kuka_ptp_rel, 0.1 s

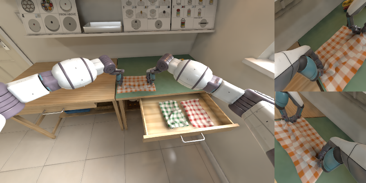R joints 89 46 -60 96 55 -68 26, 824 -219 806, -9 -3 -100, 95 30 -9, 0, tips 21 51 151, 30 71 153, 6 71 153. L joints 108 33 -86 90 57 -62 45, 849 45 808, -8 2 -100, -95 31 9, 0, tips 21 -50 151, 30 -69 154, 6 -68 152. Torso joints 371. Base. Head -9 46. Camera 235 -12 1322, 69 -10 -72, -15 -99 0

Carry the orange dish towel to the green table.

R: PTP_REL {A1 0.10, A2 0.54, A3 -0.48, A4 0.85, A5 0.02, A6 0.13, A7 0.65}
L: PTP_REL {A1 -0.05, A2 0.36, A3 -0.04, A4 0.90, A5 -0.29, A6 -0.23, A7 0.56}
